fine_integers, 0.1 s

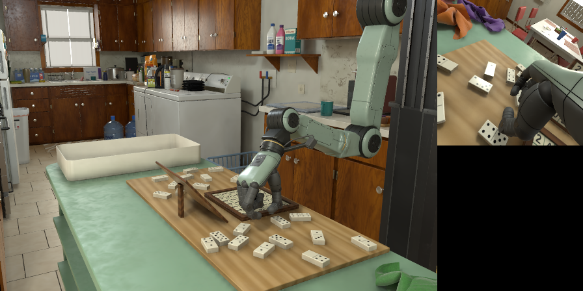R 511 234 48, -8 13 -99, 89 46 -1, 16, tips 22 32 128, 23 81 131, 8 53 90, -13 48 80. Camera 816 1125 446, -20 -95 -22, -98 21 0
51055,23438,4828,-15571,-25624,-1044,1567,2198,3203,12822,2318,8102,13057,775,5258,8989,-1321,4836,7997

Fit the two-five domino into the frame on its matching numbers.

51133,24953,5016,-15517,-25798,-1023,1560,2183,3197,12821,2337,8125,13002,771,5185,8972,-1319,4837,8009
